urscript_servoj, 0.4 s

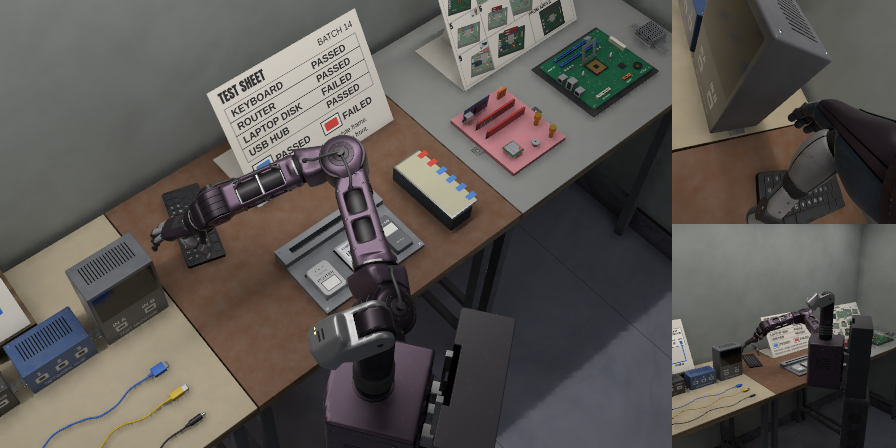R joints 123 64 -131 105 75 -47 46, 533 -297 911, 0 1 -100, 100 3 0, 81, tips 13 -18 99, 18 97 100, 4 97 101, -11 98 98, -23 95 81. Torso joints 567. Base. Camera -64 568 2430, 16 -55 -82, -97 -26 -2
servoj([2.1396, 1.1211, -2.2798, 1.8255, 1.3049, -0.8222, 0.7966])
rq_move(0)
set_thumb([0.013, -0.018, 0.099])
set_index([0.018, 0.097, 0.100])
set_middle([0.004, 0.097, 0.101])
set_ring([-0.011, 0.098, 0.098])
set_little([-0.023, 0.095, 0.081])
set_torso([0.567])
set_base([0.000, 0.000, 0.0000])

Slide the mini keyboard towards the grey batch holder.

servoj([1.7375, 1.1190, -1.8789, 1.1830, 2.0591, -0.8752, -0.6024])
set_thumb([0.013, -0.018, 0.098])
set_middle([0.004, 0.096, 0.101])
set_little([-0.023, 0.096, 0.080])
set_torso([0.566])
